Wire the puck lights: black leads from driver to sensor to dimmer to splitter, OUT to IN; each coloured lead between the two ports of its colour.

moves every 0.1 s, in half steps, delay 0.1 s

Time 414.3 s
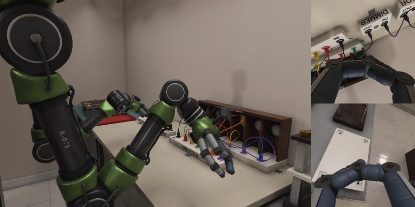C511 R544560361532558425431461440000t500496643i512478597m488525647e460581362 L489567521566559546478457588000t500511646i512521597m488475646e387583447

L378548542507490494500
L394542536505494497500
L416534529503496497500
L437524521
L462514511
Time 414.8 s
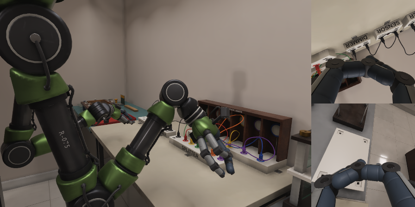C511 R544560361533558425431461440000t500496643i512478597m488525647e460581362 L464577530566554552471454584000t500511646i512521597m488475646e370580431

hold
hold
hold
L498498500
hold
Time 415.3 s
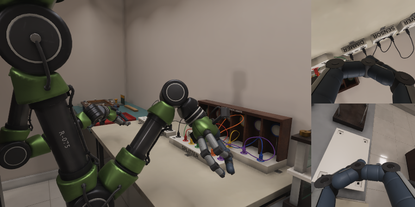C511 R544560361533557425431461440000t500496643i512478597m488525647e460581362 L459579532566553553471453583000t500511646i512521597m488475646e369579427

hold
hold
hold
hold
hold
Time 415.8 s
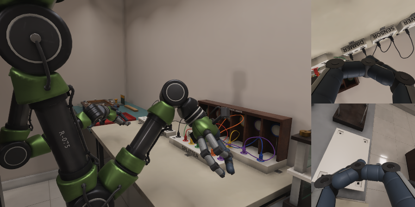C511 R544560361533557425431461440000t500496643i512478597m488525647e460581362 L459579532566553553471453583000t500511646i512521597m488475646e369579428

done
